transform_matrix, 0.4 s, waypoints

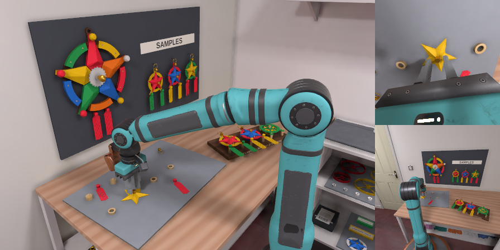R 601 26 44, 0 0 -100, 21 98 0, 29. Camera 85 719 708, 36 -82 -44, -92 -39 -1
matrix: -0.978 0.210 0.000 0.601 0.210 0.978 -0.002 0.026 -0.001 -0.002 -1.000 0.044; gripper: 0.029

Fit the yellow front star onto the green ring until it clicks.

matrix: -0.978 0.210 0.000 0.600 0.210 0.978 -0.002 0.026 0.000 -0.002 -1.000 0.035
